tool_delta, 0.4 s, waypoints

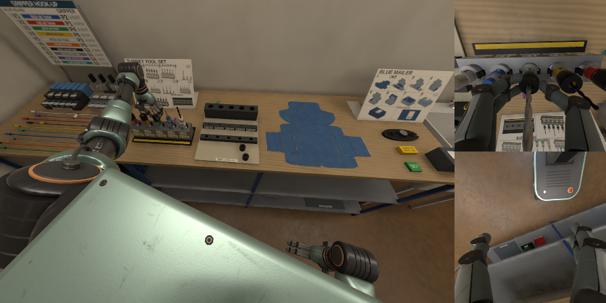R 308 690 -17, 0 100 1, -91 0 42, 126, tips 0 -75 146, 12 74 147, -12 74 147. L -387 569 603, 0 100 0, -99 0 15, 25, tips 0 22 145, 12 -20 146, -12 -21 147. Base. Head 24 57. Camera 738, 0 84 55, 100 0 0

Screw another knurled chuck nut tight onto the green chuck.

R500500500500500500500t500500500i500500500m500500500 L499499502501500524483t500476489i500518493m500519493 B500500500 E500500
